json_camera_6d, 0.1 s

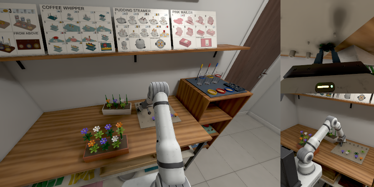R -6 171 1043, -39 39 83, -76 37 -53, 26. Base. Camera 765, 0 -83 -56
{"arm": {"position": [-0.006, 0.171, 1.043], "rotation": [0.520, 0.841, -0.149, -0.758, 0.374, -0.534], "gripper": 0.026}, "base": [0.000, 0.000, 0.000]}

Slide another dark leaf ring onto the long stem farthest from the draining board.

{"arm": {"position": [-0.006, 0.171, 1.043], "rotation": [0.521, 0.841, -0.149, -0.758, 0.375, -0.534], "gripper": 0.002}, "base": [0.000, 0.000, 0.000]}
